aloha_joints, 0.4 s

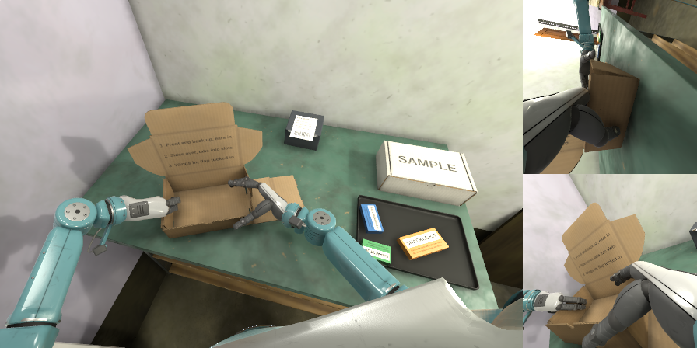R joints 1 11 -18 86 107 -29 -25, 442 -36 76, 13 97 -23, 99 -9 14, 96, tips 15 -14 122, 21 107 124, 5 108 124. L joints 20 17 -13 78 73 -62 -118, 516 145 32, 61 -23 -75, 21 97 -13, 4, tips 16 -39 123, 20 -58 124, 5 -58 125. Torso joints 406. Base. Head -15 52. Camera 111 -19 615, 60 -16 -79, -26 -97 0
[0.354, 0.302, -0.232, 1.365, 1.273, -1.084, -2.061, 0.04, 0.016, -0.039, 0.123, 0.020, -0.058, 0.124, 0.005, -0.058, 0.125, 0.020, 0.195, -0.311, 1.494, 1.865, -0.509, -0.442, 1.00, 0.015, -0.014, 0.122, 0.021, 0.107, 0.124, 0.005, 0.108, 0.124, 0.406, 0.000, 0.000, 0.000, -0.260, 0.907]

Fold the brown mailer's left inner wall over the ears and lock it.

[0.336, 0.298, -0.237, 1.389, 1.234, -1.054, -2.030, 0.00, 0.016, -0.049, 0.120, 0.021, -0.056, 0.123, 0.004, -0.049, 0.121, 0.014, 0.210, -0.320, 1.521, 1.852, -0.495, -0.413, 1.00, 0.015, -0.015, 0.121, 0.021, 0.109, 0.123, 0.005, 0.110, 0.123, 0.406, 0.000, 0.000, 0.000, -0.260, 0.907]
